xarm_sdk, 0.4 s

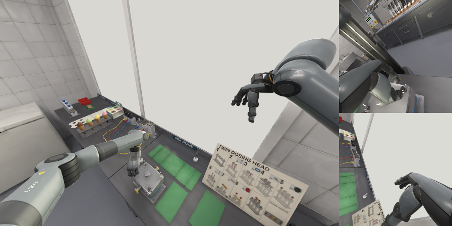R 531 -275 598, 0 0 -100, 100 0 0, 96, tips 17 -13 122, 29 106 123, 6 107 125, -18 107 121. L 511 234 159, -1 1 -100, 99 10 -1, 11, tips 17 -27 123, 25 -66 125, 6 -44 75, -13 -40 67. Base. Camera 139 4 835, 83 3 -55, 4 -100 0
right.set_servo_cartesian([530.7, -274.9, 598.4, -180.0, 0.0, 90.0])
right.set_gripper_position(850)
right.move_thumb(16.8, -12.7, 121.9)
right.move_index(29.1, 106.0, 123.5)
right.move_middle(5.6, 107.0, 124.6)
right.move_ring(-18.0, 106.8, 121.1)
left.set_servo_cartesian([510.9, 233.8, 159.5, -179.6, -0.8, 95.8])
left.set_gripper_position(95)
left.move_thumb(16.8, -27.4, 123.4)
left.move_index(25.2, -65.6, 124.8)
left.move_middle(5.6, -43.8, 75.0)
left.move_ring(-13.1, -40.2, 66.8)
base.move(0.0, 0.0, 0.0)

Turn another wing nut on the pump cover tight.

right.set_servo_cartesian([530.5, -275.0, 598.5, -180.0, 0.0, 90.0])
left.set_servo_cartesian([510.7, 233.3, 165.4, -179.5, -0.6, 118.0])
left.set_gripper_position(97)
left.move_thumb(16.2, -27.5, 123.4)
left.move_index(24.9, -65.3, 124.8)
left.move_middle(5.6, -43.8, 74.8)
left.move_ring(-13.1, -40.2, 66.7)
